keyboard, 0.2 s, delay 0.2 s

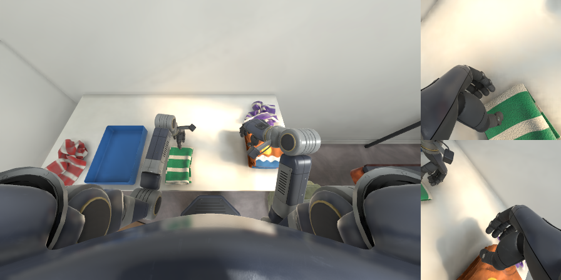R 147 502 271, -4 100 8, -42 -9 90, 30, tips 15 24 124, 21 69 126, 4 69 126, -13 70 121, -27 72 109. L -161 698 347, -2 92 -39, -6 -40 -92, 40, tips 15 -19 124, 21 -74 125, 4 -74 125, -12 -75 122, -28 -77 109. Base. Head 0 62. Camera 746, 0 88 47, 100 0 0

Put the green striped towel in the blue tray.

L> f8 s2
